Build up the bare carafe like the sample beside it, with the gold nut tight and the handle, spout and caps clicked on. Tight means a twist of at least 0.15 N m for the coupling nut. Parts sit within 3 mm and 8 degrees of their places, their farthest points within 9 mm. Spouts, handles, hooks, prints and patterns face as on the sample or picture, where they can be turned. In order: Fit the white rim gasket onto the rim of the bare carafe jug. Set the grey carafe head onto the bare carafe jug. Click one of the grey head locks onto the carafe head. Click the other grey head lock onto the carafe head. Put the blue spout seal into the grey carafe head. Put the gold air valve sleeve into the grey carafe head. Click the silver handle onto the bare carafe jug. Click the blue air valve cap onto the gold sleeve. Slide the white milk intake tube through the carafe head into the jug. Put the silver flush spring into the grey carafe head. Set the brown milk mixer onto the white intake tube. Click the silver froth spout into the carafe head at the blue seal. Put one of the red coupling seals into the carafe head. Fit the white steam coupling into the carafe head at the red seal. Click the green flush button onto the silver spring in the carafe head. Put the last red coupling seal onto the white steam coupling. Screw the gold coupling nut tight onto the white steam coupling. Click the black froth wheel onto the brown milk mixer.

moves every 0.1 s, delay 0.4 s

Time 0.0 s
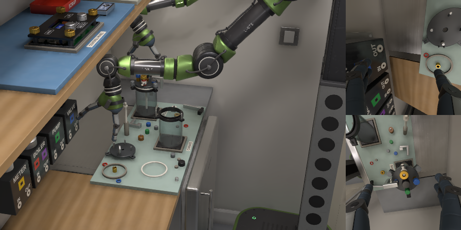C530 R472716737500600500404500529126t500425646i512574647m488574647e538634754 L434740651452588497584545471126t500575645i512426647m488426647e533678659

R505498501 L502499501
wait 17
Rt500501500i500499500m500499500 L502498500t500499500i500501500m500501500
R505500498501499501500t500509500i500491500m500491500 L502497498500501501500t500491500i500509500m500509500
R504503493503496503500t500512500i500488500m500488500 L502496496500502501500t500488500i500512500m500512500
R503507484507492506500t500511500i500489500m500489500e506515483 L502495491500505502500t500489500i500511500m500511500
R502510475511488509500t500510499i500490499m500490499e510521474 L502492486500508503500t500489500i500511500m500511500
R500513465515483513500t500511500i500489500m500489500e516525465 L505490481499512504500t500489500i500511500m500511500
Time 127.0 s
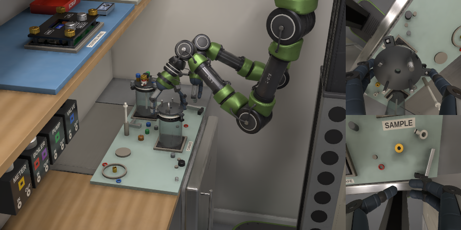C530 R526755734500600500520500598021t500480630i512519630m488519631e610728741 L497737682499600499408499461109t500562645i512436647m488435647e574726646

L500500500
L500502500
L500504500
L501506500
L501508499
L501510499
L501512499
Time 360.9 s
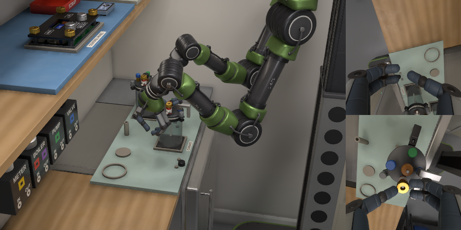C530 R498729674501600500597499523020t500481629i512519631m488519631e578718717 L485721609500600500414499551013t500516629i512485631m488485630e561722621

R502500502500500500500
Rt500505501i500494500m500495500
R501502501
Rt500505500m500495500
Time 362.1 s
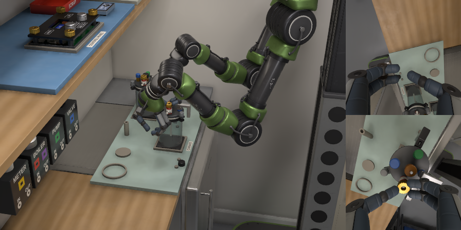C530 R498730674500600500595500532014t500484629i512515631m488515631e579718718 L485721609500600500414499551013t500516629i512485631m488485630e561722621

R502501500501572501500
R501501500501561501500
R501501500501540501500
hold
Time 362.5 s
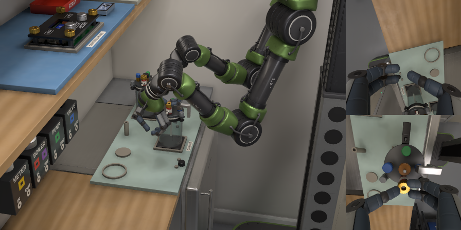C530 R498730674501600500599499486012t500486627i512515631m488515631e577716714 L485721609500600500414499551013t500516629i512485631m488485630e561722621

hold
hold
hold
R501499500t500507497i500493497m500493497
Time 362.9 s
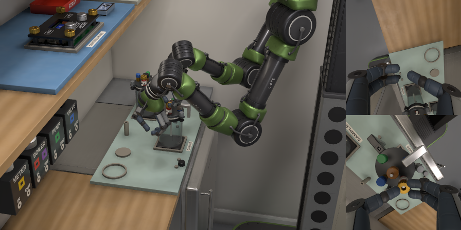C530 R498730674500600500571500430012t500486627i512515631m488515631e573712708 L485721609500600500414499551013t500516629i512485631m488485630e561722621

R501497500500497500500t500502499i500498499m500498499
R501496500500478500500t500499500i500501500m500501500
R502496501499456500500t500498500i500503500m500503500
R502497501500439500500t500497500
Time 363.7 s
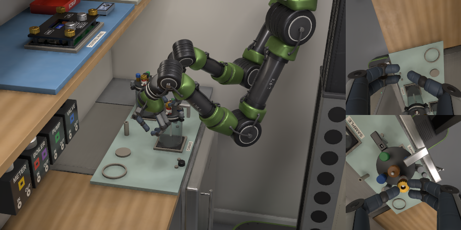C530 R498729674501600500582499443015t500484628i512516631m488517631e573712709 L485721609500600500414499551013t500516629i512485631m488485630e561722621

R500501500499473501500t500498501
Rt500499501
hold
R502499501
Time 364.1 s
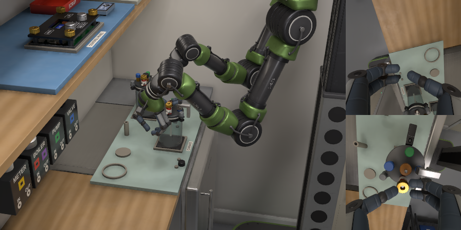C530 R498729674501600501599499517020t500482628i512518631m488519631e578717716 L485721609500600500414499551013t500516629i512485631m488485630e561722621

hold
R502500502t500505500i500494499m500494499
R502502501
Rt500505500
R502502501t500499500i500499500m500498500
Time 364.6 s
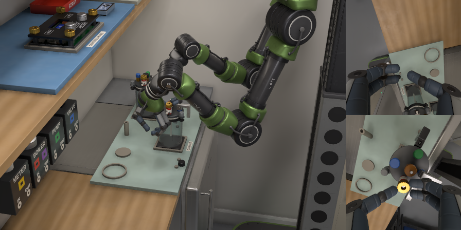C530 R498729674500600500595500531021t500481629i512518631m488519631e578718718 L485721609500600500414499551013t500516629i512485631m488485630e561722621

Rt500504498i500497499m500497499
Rt500508495i500494497m500494497
R501501501500512500500t500512493i500492496m500492496
R501501501500533500500t500510494
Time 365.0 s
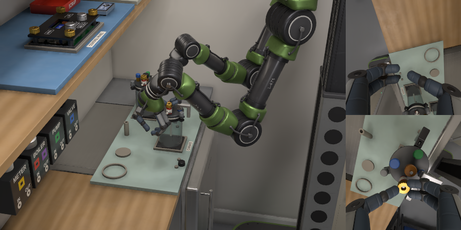C530 R498730674500600500595500531014t500484630i512515631m488515631e579718718 L485721609500600500414499551013t500516629i512485631m488485630e561722621

R502502501500553500500t500508496i500491495m500491495
R502501501500566500500
R502501500501571500500
R501501500501572500500
R501501500501561501500
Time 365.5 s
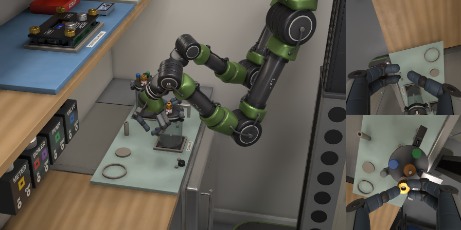C530 R498730674500600500598500520012t500486627i512515631m488515631e579718717 L485721609500600500414499551013t500516629i512485631m488485630e561722621

R501501500501540501500
hold
hold
hold
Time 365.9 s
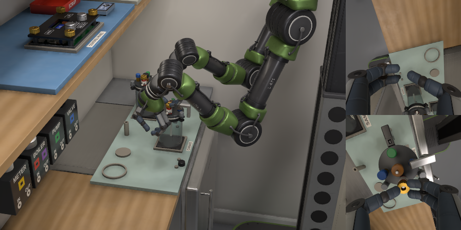C530 R498730674501600499586499449012t500486627i512515631m488515631e575714711 L485721609500600500414499551013t500516629i512485631m488485630e561722621

hold
R501499501t500506498i500493496m500493496
R501497501500497500500t500502499i500497499m500497499
R501496501500478500500t500499500i500501500m500501500
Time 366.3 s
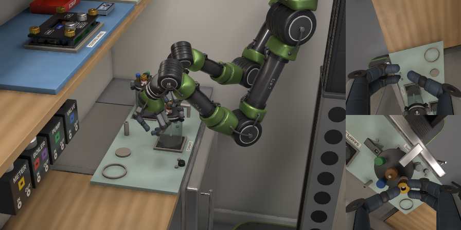C530 R498730674500600500564500423012t500486627i512515631m488515631e572711708 L485721609500600500414499551013t500516629i512485631m488485630e561722621

R501496500500456500500t500498500i500502500m500502500
R502497501500439500500t500497500i500503500m500504500
R502498501500432500500i500504500
R502500502499429500500t500498501
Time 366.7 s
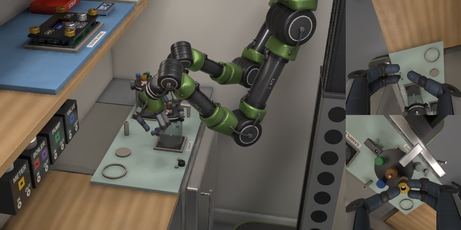C530 R498730674500600500565500424012t500486628i512515631m488515631e572711708 L485721609500600500414499551013t500516629i512485631m488485630e561722621

R500501502499432501500t500498501
R500501501499451501500
R500501501499473502500t500498501
hold
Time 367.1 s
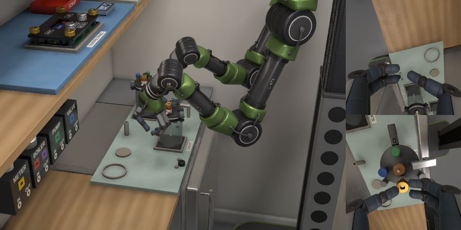C530 R499729674501600501598499478018t500483628i512518631m488518631e576715712 L485721609500600500414499551013t500516629i512485631m488485630e561722621

hold
R502499500500499500500
hold
hold
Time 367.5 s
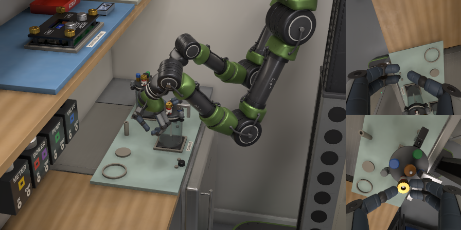C530 R498729674500600500595500530020t500481629i512519631m488518631e578718718 L485721609500600500414499551013t500516629i512485631m488485630e561722621

hold
R501501501t500505501i500495500m500495500
R501502501
Rt500505500i500495500m500495500
Rt500498500m500499500
R502502501t500504497i500496498m500496498
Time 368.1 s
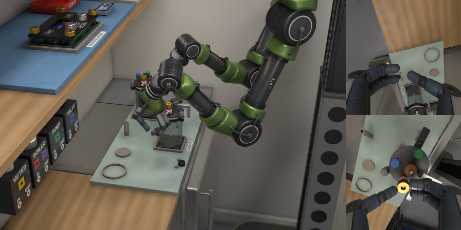C530 R498729674500600500595500532021t500481629i512519631m488518631e579718718 L485721609500600500414499551013t500516629i512485631m488485630e561722621

R502502501500504499500t500509494i500494496m500493496
R502502501500522499500t500513493i500492495m500491495
R501501501500544499500t500511494
R502501501500561500500t500508496
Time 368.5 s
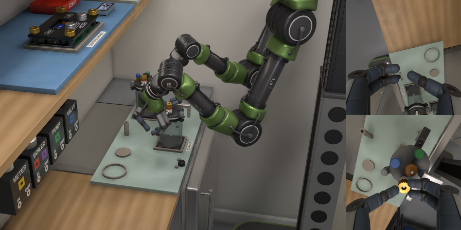C530 R498730674500600500595500532015t500484630i512516631m488516632e579718718 L485721609500600500414499551013t500516629i512485631m488485630e561722621

R502501501500569500500i500491495
R502501501501572501500
R502501500501569501500
R501501500501551501500
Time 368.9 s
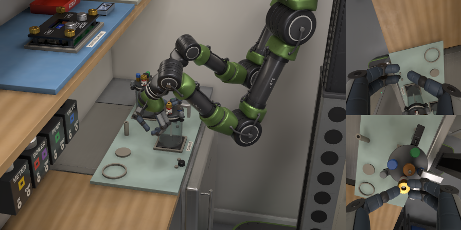C530 R498730674500600500598500521012t500486627i512515631m488516631e578718717 L485721609500600500414499551013t500516629i512485631m488485630e561722621

hold
R501501501501512500500
hold
hold
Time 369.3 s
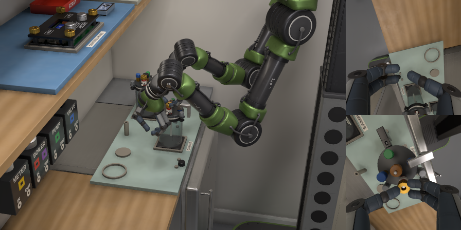C530 R498730674500600499581499441012t500486627i512515631m488515631e574713710 L485721609500600500414499551013t500516629i512485631m488485630e561722621

hold
R502499501t500504499i500495498m500495498
R502497500499497500500t500501500i500499500m500499500
R502496500499478500500t500498500i500502500m500502500
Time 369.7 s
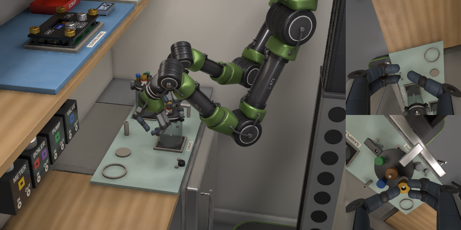C530 R498730674500600500564500423012t500486627i512515631m488515631e572711708 L485721609500600500414499551013t500516629i512485631m488485630e561722621

R502496501499456500500t500497500i500503500m500503500
R502497501500439500500
R502498502500432500500i500503500m500503500
R501500501500429501500t500498501m500501500
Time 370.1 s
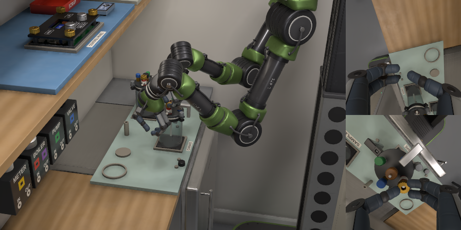C530 R498730674500600500565500424013t500485628i512515631m488515631e572711708 L485721609500600500414499551013t500516629i512485631m488485630e561722621

R500502501499432501500
R500501501499451502500
R500500501499473501500t500499501
Rt500499501
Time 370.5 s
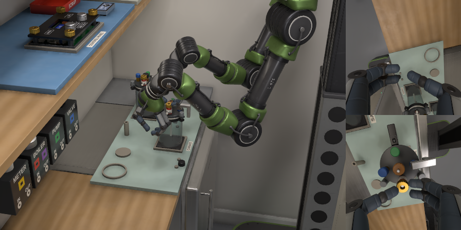C530 R499729674501600500595499469018t500483628i512518631m488518631e576715712 L485721609500600500414499551013t500516629i512485631m488485630e561722621

R501500501500497500500
hold
hold
hold
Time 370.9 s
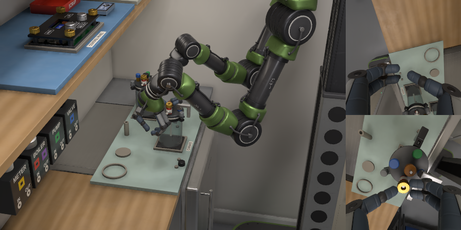C530 R498729674500600500595500530020t500481629i512519631m488519631e579718718 L485721609500600500414499551013t500516629i512485631m488485630e561722621

hold
R502501501t500504500i500495499m500495499
R502502500t500505500m500494499
Rt500505500i500495500
Rt500499500i500495500m500498500
Rt500502498i500499499m500498499
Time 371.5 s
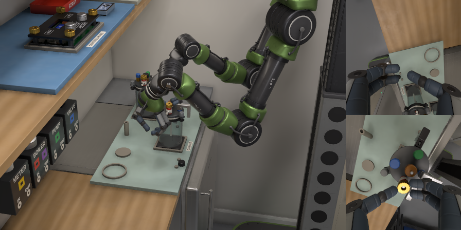C530 R498730674500600500595500532021t500481629i512519631m488519631e579718718 L485721609500600500414499551013t500516629i512485631m488485630e561722621

R502501501500504500500t500507496i500496497m500495497
R501501501500522500500t500511494i500494496m500493496
R501501501500544500500t500511494i500492496m500492496
R502500501500561500500
R502501501500569500500t500508497
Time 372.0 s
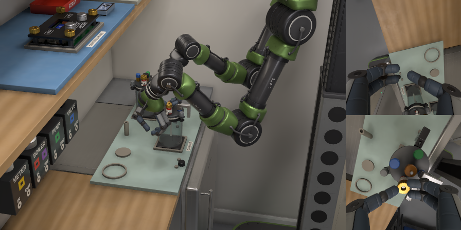C530 R498730674500600500595500531015t500483630i512515631m488515631e579718718 L485721609500600500414499551013t500516629i512485631m488485630e561722621

R501501500500572501500m500491495
R501501500501569501500i500492495
R501500500501551501500
hold
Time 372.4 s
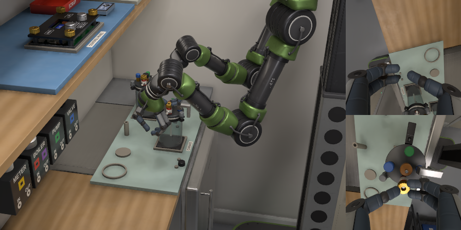C530 R498730674501600500600499505012t500486627i512515630m488515631e578717715 L485721609500600500414499551013t500516629i512485631m488485630e561722621

hold
hold
hold
hold
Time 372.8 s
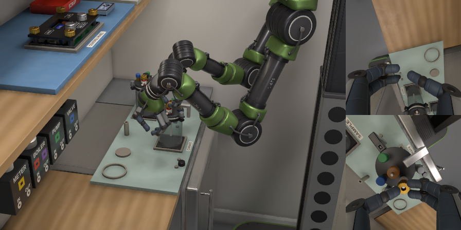C530 R498730674500600499571500429012t500486627i512515631m488515631e573712709 L485721609500600500414499551013t500516629i512485631m488485630e561722621

R501498501t500504499i500495498m500495498
R501497501500497500500t500500499i500499500m500499500
R501496501500478500500t500498500i500502500m500502500
R502496501500456500500t500497500i500503500m500503500
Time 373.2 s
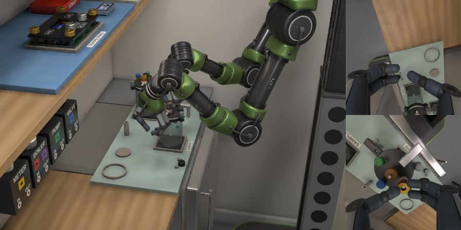C530 R498730674500600500564500423012t500486627i512515631m488515631e572711708 L485721609500600500414499551013t500516629i512485631m488485630e561722621

R502497501500439500500
R502498501500432500500t500497501i500503500m500503500
R501500501499430500500
R500501501499432501500t500498502
R500501501499451501500
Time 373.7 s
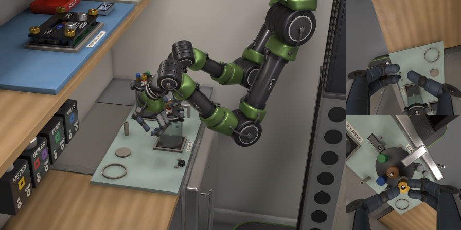C530 R498729674500600500577500436014t500485627i512516631m488516631e574713709 L485721609500600500414499551013t500516629i512485631m488485630e561722621

R500500501499472501500t500499501
hold
hold
hold
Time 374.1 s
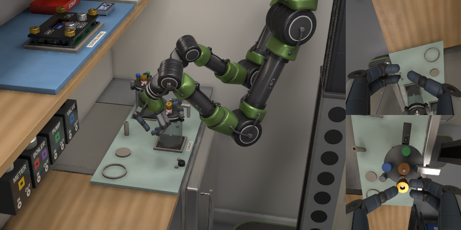C530 R498729674501600500600499508020t500482628i512519631m488519631e578717716 L485721609500600500414499551013t500516629i512485631m488485630e561722621

hold
R502501501t500505500i500495500m500494500
R502503501
Rt500505500i500495500
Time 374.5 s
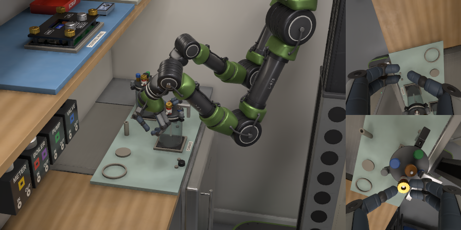C530 R498729674500600500595500532021t500481629i512519631m488519631e578718718 L485721609500600500414499551013t500516629i512485631m488485630e561722621

Rt500498500m500499499
Rt500504498i500497498m500496498
R501502501500504500500t500506496i500496497m500495497
R501501501500522500500
R501501501501544500500t500505498
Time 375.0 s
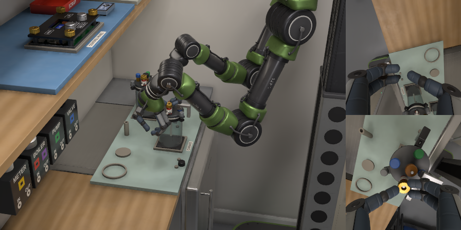C530 R498730674500600500595500532014t500484630i512516631m488516632e579718718 L485721609500600500414499551013t500516629i512485631m488485630e561722621

R502501501501561500500
R502501500501569500500
R501502500500572500500
R501501500500569501500t500505499m500494497
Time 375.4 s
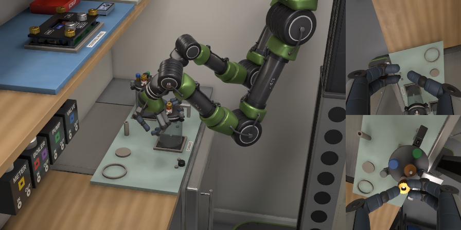C530 R498730674500600499598500521013t500486627i512515630m488516631e579718718 L485721609500600500414499551013t500516629i512485631m488485630e561722621

R501501501501551501500
R501501501501529501500t500506498i500495498m500493496
R501501500501512500500
hold
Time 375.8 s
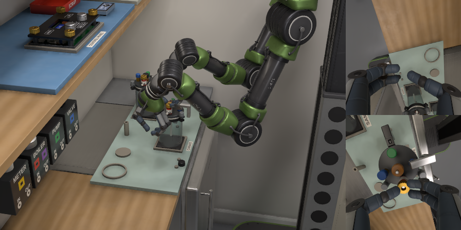C530 R498730674501600499586499449012t500486627i512515630m488516631e576715712 L485721609500600500414499551013t500516629i512485631m488485630e561722621

Rt500507496i500494497m500491495
hold
R501500500t500504498i500497499m500495498
R501498500t500500501i500500501m500500501
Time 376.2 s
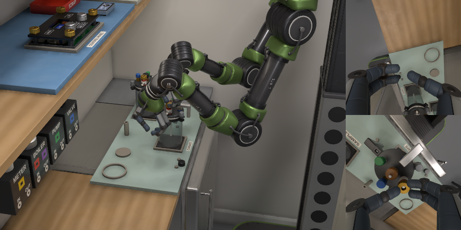C530 R498730674499600500564500423012t500486628i512515630m488516631e572711708 L485721609500600500414499551013t500516629i512485631m488485630e561722621

R501496500500488500500t500498500i500502500m500502500
R501496501500467500500t500497500i500503500m500503500
R502497501500447500500
R502498502499435500500t500497501i500502500
R502499502499430500500m500501499
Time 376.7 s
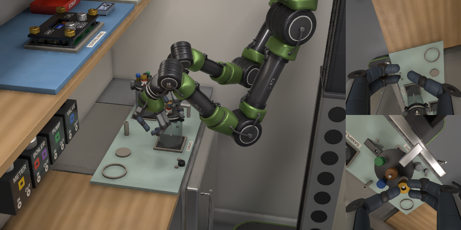C530 R498730674500600500564500423013t500486628i512515631m488516632e572711708 L485721609500600500414499551013t500516629i512485631m488485630e561722621

R501501502499429501500t500498501i500501500m500500499
R500502501499440501500
R500501501499462502500t500499501
hold
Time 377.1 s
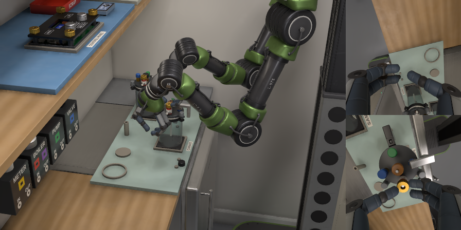C530 R498729674501600500595499469019t500483628i512518630m488519632e576715712 L485721609500600500414499551013t500516629i512485631m488485630e561722621

hold
hold
R502499501500500500500
R501500501t500504500i500496500m500496500
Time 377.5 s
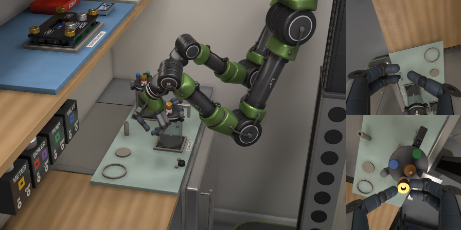C530 R498730674500600500596500529020t500481629i512518631m488519631e578718718 L485721609500600500414499551013t500516629i512485631m488485630e561722621

R501501501t500505500i500495500m500495500
R501502501t500505500i500495500m500495500
R502502501t500499500i500498500m500495500
Rt500502499i500498499m500498499
Rt500507496i500495497m500495497
